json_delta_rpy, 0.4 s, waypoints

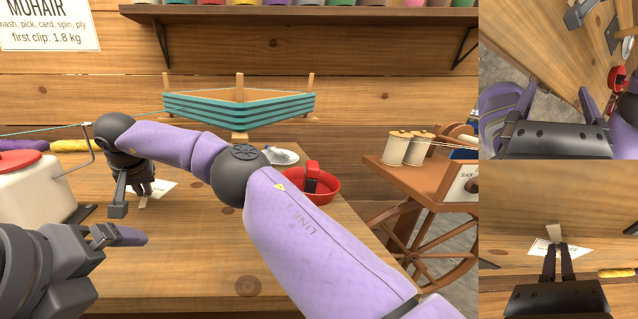R 568 -185 20, 37 -21 -91, 50 87 0, 8. L 353 -71 74, 38 -56 -74, -15 -82 54, 68. Head -46 24. Camera 146 -67 272, 63 -65 -41, -72 -70 0

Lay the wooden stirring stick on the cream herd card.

{"right": {"position": {"x": 0.1, "y": -0.7, "z": -1.8}, "rotation": {"roll": 0.0, "pitch": 0.2, "yaw": 0.0}, "grip": 0.35}, "left": {"position": {"x": 0.3, "y": 0.0, "z": -0.1}}}
